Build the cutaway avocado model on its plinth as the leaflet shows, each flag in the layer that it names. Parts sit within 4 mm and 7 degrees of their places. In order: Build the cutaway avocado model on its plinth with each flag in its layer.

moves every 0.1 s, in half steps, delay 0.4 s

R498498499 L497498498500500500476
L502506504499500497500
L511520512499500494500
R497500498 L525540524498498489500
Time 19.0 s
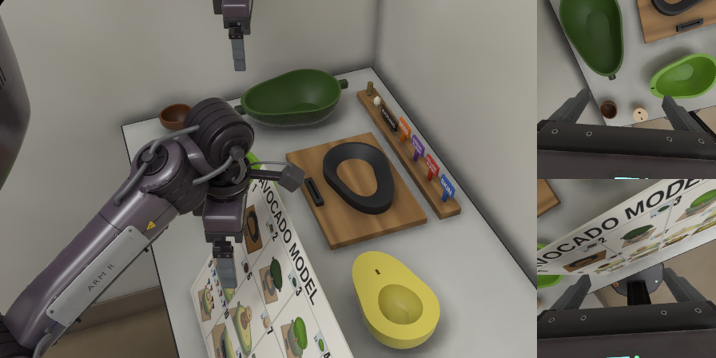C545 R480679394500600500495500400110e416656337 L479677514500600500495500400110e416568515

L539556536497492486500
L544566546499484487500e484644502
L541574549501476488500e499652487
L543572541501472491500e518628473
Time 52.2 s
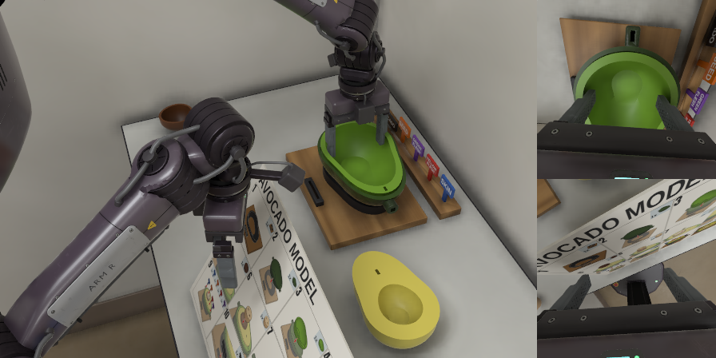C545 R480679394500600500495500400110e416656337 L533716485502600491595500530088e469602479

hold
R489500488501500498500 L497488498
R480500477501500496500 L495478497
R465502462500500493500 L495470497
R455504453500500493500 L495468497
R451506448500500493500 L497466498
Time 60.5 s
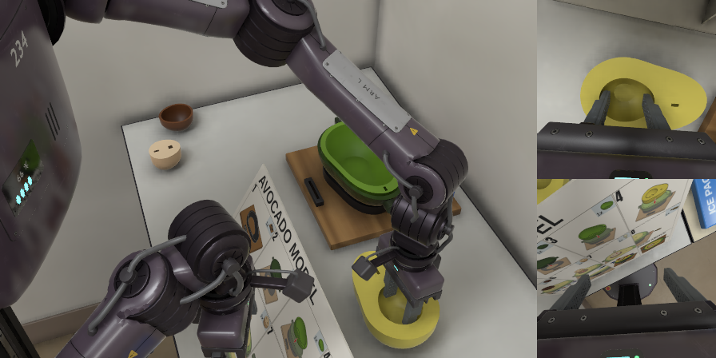C545 R484681355508600499490500401110e418657297 L542723397496600498460500592048e495614437

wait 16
L497482501500498500500
L495462504500494500500e506478518
L491444515499476497500
L485434533499456497500
L478436552500444496500
L473442563499440495500
L471452571499438495500
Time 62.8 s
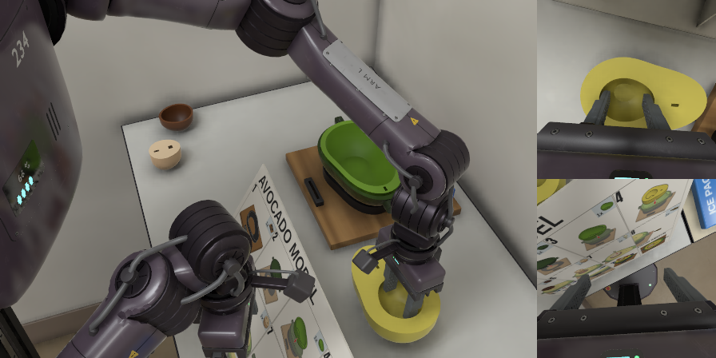C545 R484681355508600499490500401110e418657297 L542716399497600497453501588048e495610444

L472458574499436495500
L473462575496436495500
L477464577496436495500
L477470577495436497500
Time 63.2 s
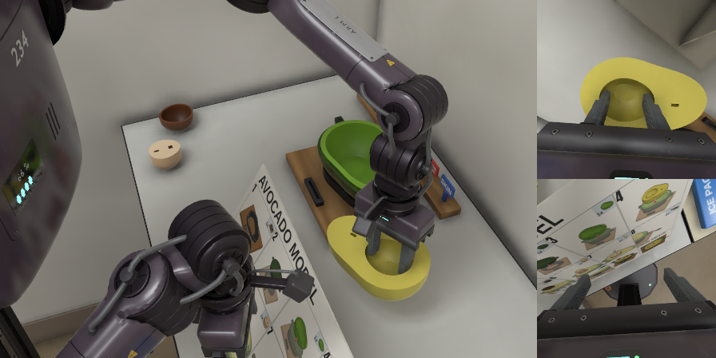C545 R484681355508600499490500401110e417657297 L537704413502600496419504559048e487606463

L480472576495438497500
L481476575495438497500
L483478574494436499500
L485482571494438499500
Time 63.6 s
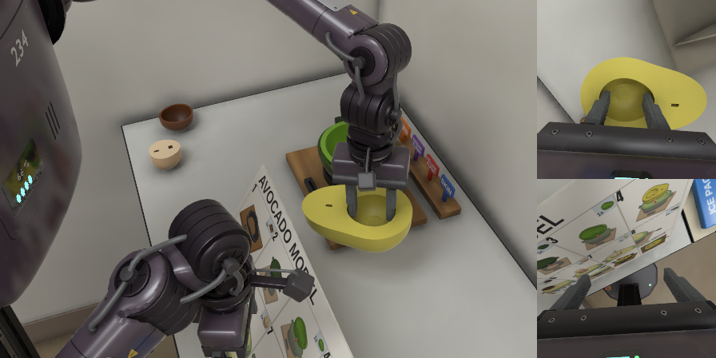C545 R484681355508600499490500401110e417657297 L532697430509600495401509513048e473602479

L489484568496438500500
L492486568495436501500
L493488566495436501500
L495492562495438501500
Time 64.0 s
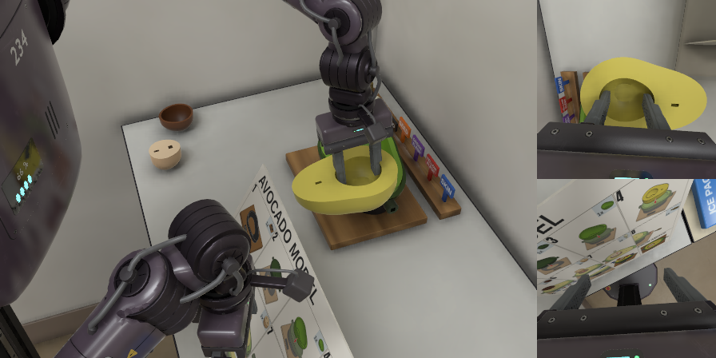C545 R484681355508600499490500401110e417657297 L528692447513599496407510465048e461597488

L499494560495438501500
L501496557493436503500e495488504
L503498553495436504500
L508500549495438504500
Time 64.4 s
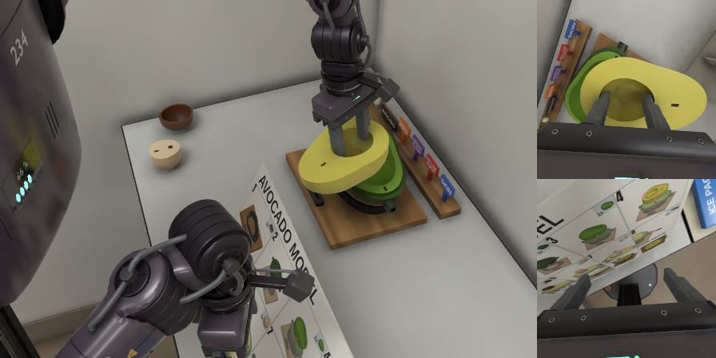C545 R484681355508600499490500401110e417657297 L527690464514599498439507421048e455594491

L510506546497438505500
L513508540499438506500
L514512534499440506500
L512514526497450505500
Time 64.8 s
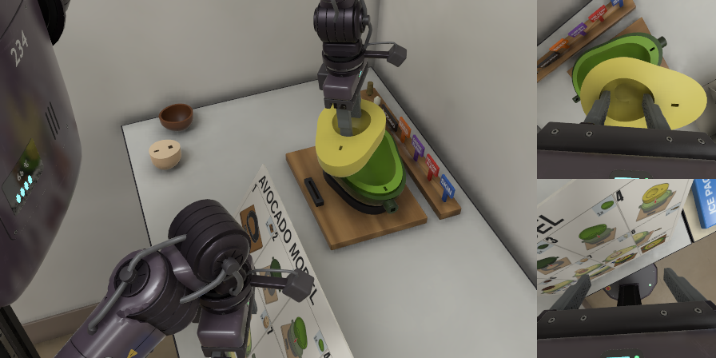C545 R484681355508600499490500401110e418657297 L529691474511599499478502403048e454593491

L509514517498464503500
L505510508501480503500
L502508501501490503500
L498502499
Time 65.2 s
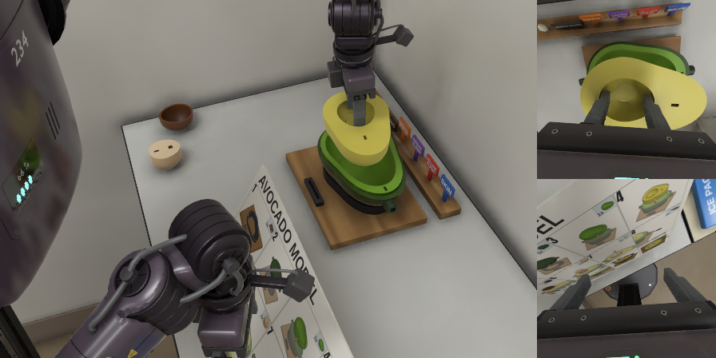C545 R484681355508600499490500401110e417657297 L532694482506600501522500402048e459596489

hold
hold
hold
hold
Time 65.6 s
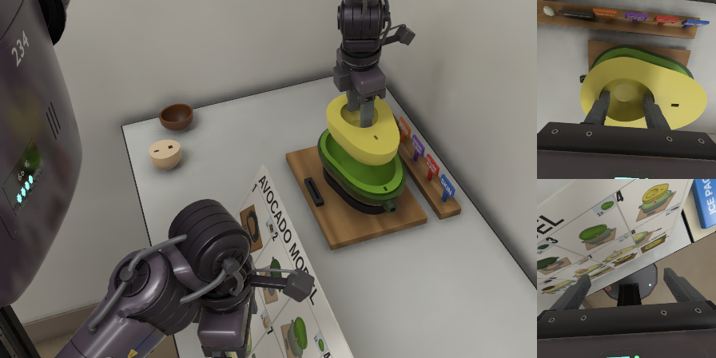C545 R484681355508600499490500401110e417657297 L533697484504600502532501405048e462598487

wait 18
L498498499
L499512497498502499500
L498530496
L498544496
L499550497
L497548498
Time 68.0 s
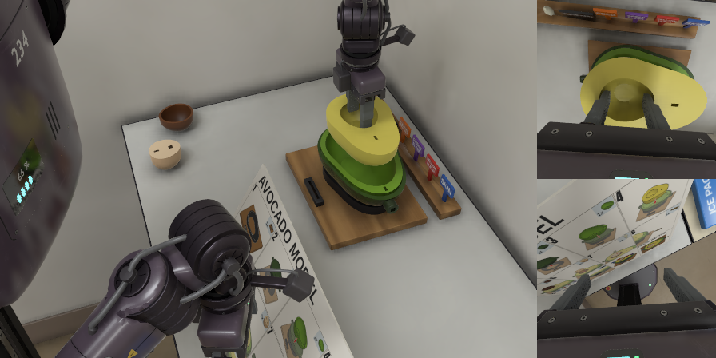C545 R484681355508600499490500401110e417657297 L533697484504600502531500405048e462599487

L497538498
L497526498
L498516499
L497508498
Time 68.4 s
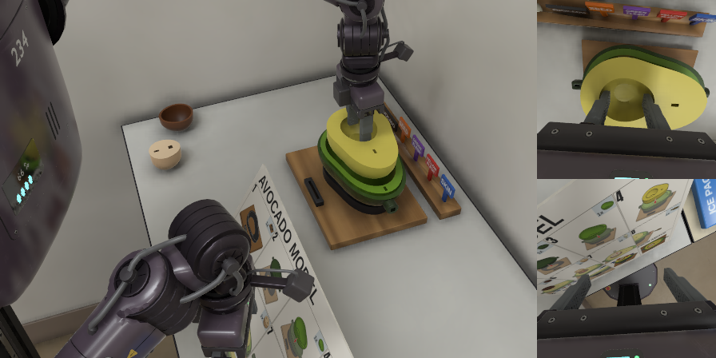C545 R484681355508600499490500401110e417657297 L533708484504600501531500405048e465604484

hold
hold
L498496499500500500490
L498496499500500500490
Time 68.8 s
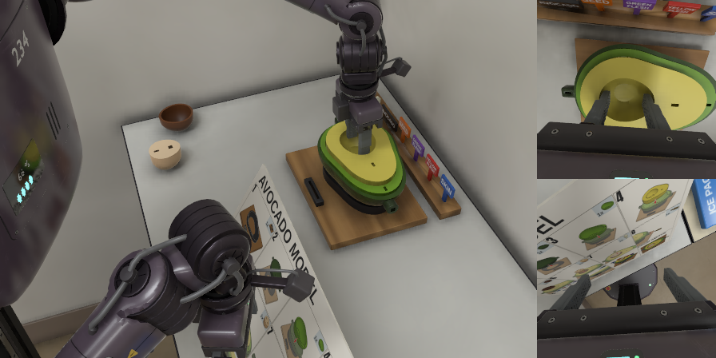C545 R484681355508600499490500401110e417657297 L533714484504600501531500405048e466606482

L498496499500500500490
hold
hold
L497498498
hold
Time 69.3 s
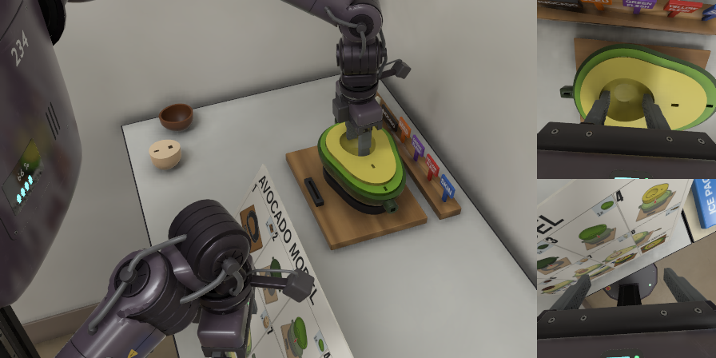C545 R484681355508600499490500401110e417657297 L533714484504600502531500405048e466606482

hold
hold
L497488498500500500497
L497480498
L498472499
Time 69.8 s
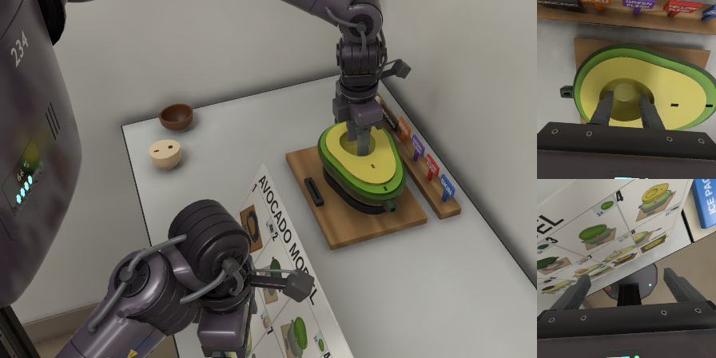C545 R484681355508600499490500401110e417657297 L533714484504600501531500405038e466606482

L498466496
L497452498
L495436497499498497500
L490422494497492493500
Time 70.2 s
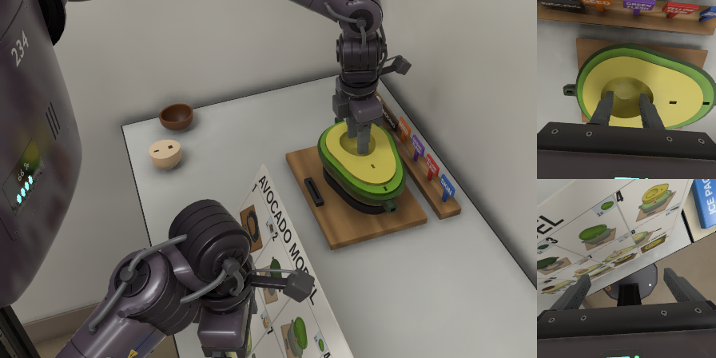C545 R484681355508600499490500401110e417657297 L533711484504600501531500405038e465605483

L484416492496488488500
L476430490493482484500
L471452487492478481500
L472470485491478480500
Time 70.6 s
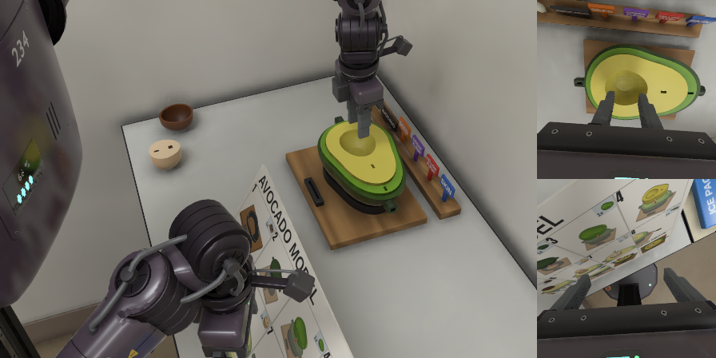C545 R484681355508600499490500401110e417657297 L532698483507600501533498406035e460599488

L472484485491478480500
L473494486492478481500
L475496487494480482500
L481498489494484487500
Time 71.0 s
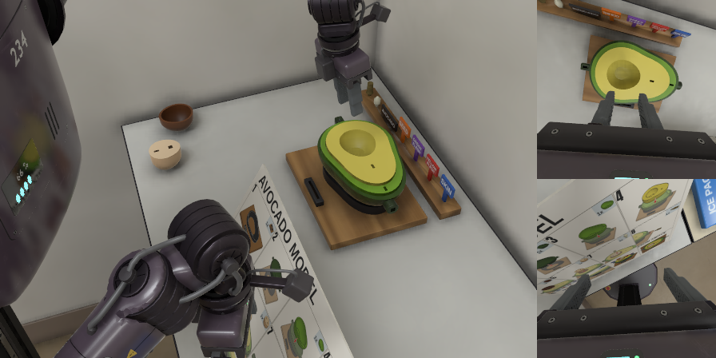C545 R484681355508600499490500401110e417657297 L527686481520598498546488412035e445589495

L486500492496490491500
L493498496499496495500
hold
hold
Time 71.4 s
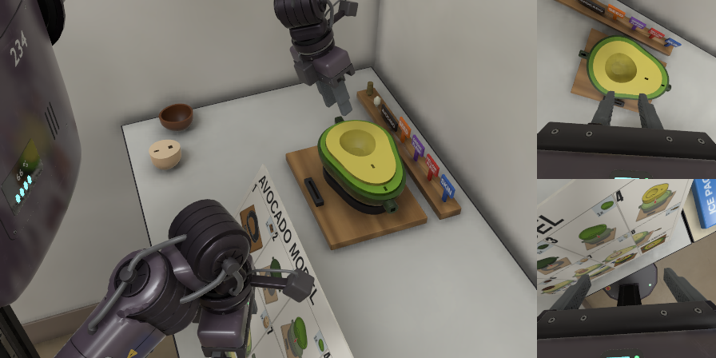C545 R484681355508600499490500401110e418657297 L522686479533594497557478421035e437582496

hold
hold
L502498497
L508496491501502498500
L515494486502504497500
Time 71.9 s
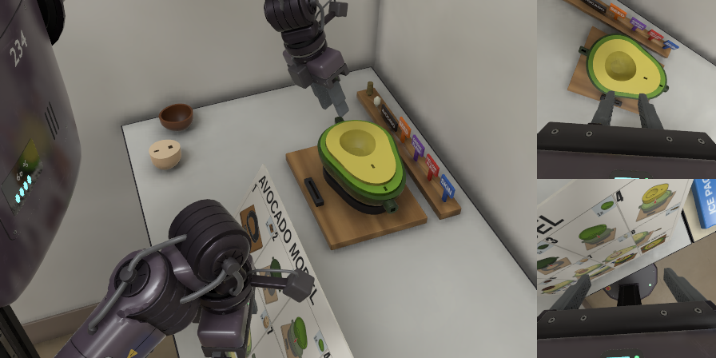C545 R484681355508600499490500401110e418657297 L521686478535594497558476422035e435580496

L523492481502506497500
L530490478501508494500
L536490471501508494500
L541490466502508492500
L544488461501508491500
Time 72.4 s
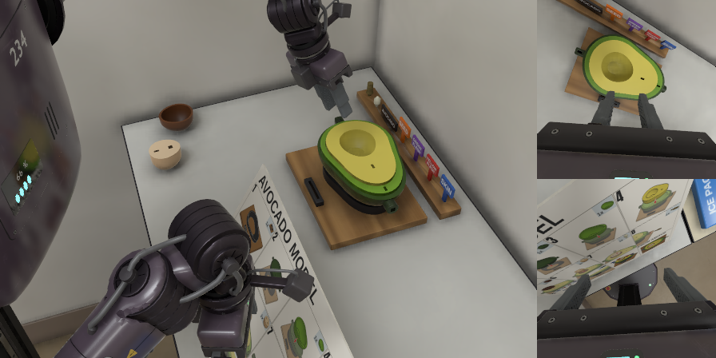C545 R484681355508600499490500401110e418657297 L524685476536593497556476421035e437582496

L547486456501508491500
L548486452502508489500e527534490
L549484450500508488500e522542490
L546486451497506489500e519550488
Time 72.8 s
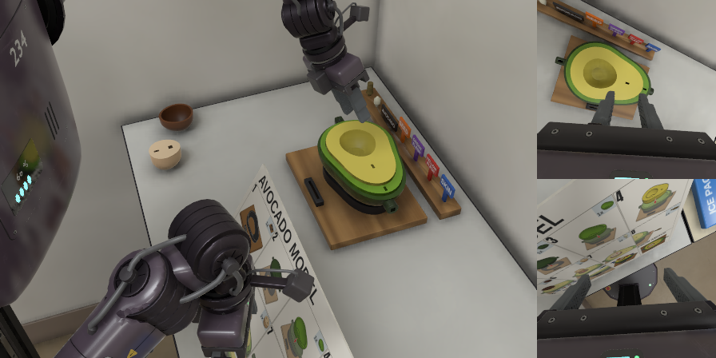C545 R484681355508600499490500401110e418657297 L533684470541591495549474417035e442587495

L546484455496504488500e518550485
L544484459496502488500e515554483
L541486464496498488500e511558481
L534490471495494490500e505562480
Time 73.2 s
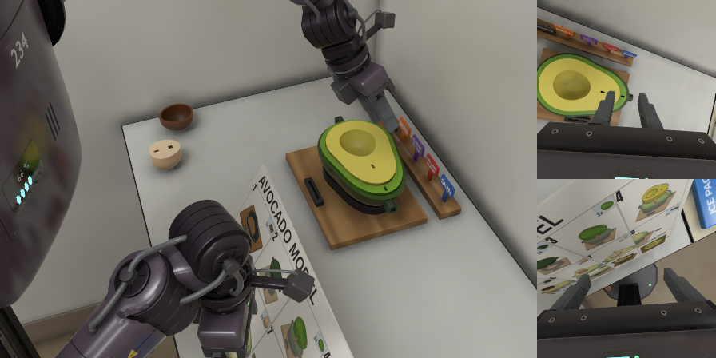C545 R484680355508600499490500401110e418657297 L544681460547588492542470414035e447595493

L528490484493490491500e497564477
L521496501492488493500e489564475
L511502516491484495500e480564474
L501510533492480498500e474564473
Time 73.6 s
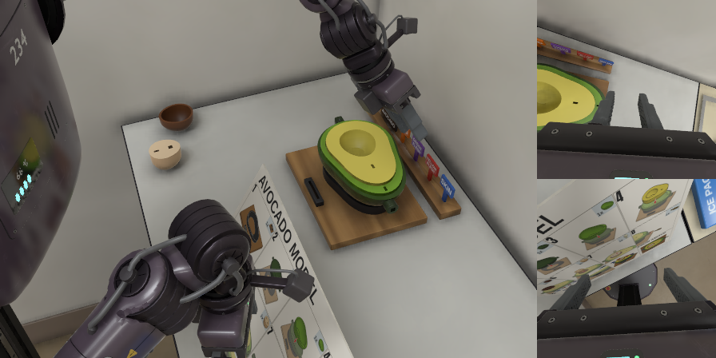C545 R484681355508600499490500401110e417657297 L554678451554583489539464416035e449607490

L489518549494478499500e466562470
L475528564495474501500e460558469
L459538580494470506500e455554466
L443544591495468509500e451550466
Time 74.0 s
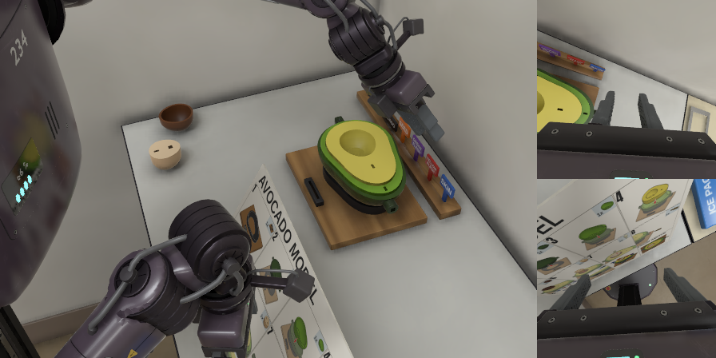C545 R484681355508600499490500401110e417657297 L558679453559580491547457423035e445621484

L426552600497468512500e445544467
L407558605499466513500e442538465
L388560608500466516500e437530465
L372558605499466518500e438524467
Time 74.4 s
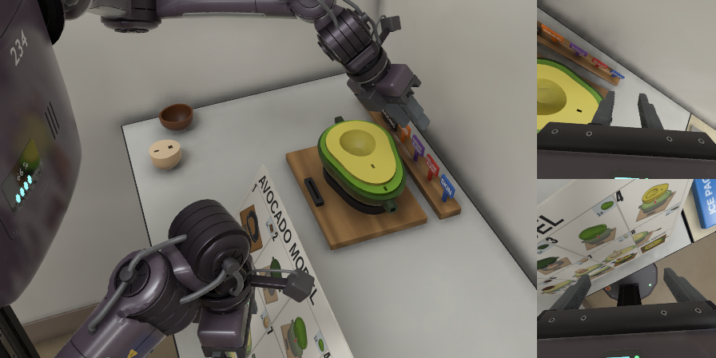C545 R484681355508600499490500401110e417657297 L552686469557582498563455436035e434633477

L359556602500466519500e438518467
L349552596502468520500e438512467
L342546587501468522500e441508469
L340538576501470522500e445504471
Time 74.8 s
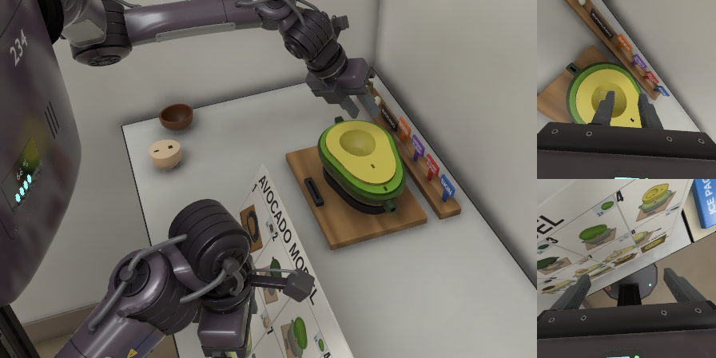C545 R484681355508600499490500401110e417657297 L529700493546588510581462455035e420640470

L340530567502472520500e447498472
L345522556503474518500e451496473
L356514546503478518500e456494476
L368508537501480517500e463494480
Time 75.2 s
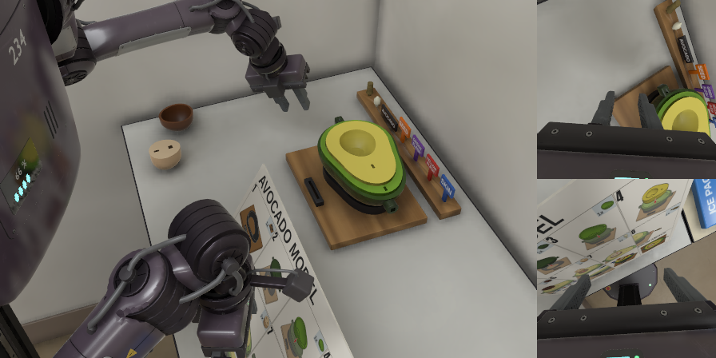C545 R484681355508600499490500401110e417657297 L495711513528594519594476477035e406642463

L385504529502482515500e470492484
L402500520502486513500e473492486
L421498515501488510500e479494488
L441496509500490507500e486496492
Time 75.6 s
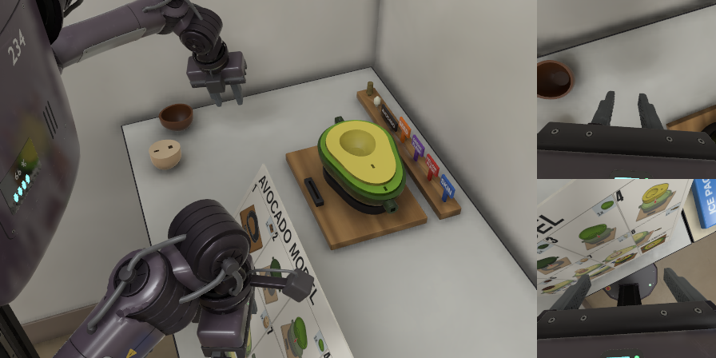C545 R484681355508600499490500401110e418657297 L462716525511596524599490495035e396640457

L464496506e491496495
L485498502502498501500
hold
L499498497
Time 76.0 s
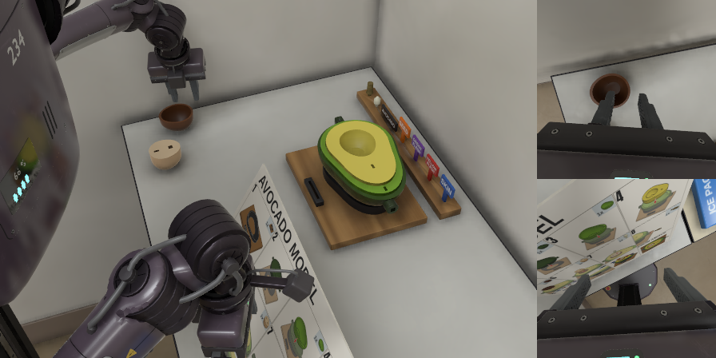C545 R484681355508600499490500401110e418657297 L441717530500597525600499506035e391639454

hold
hold
hold
hold
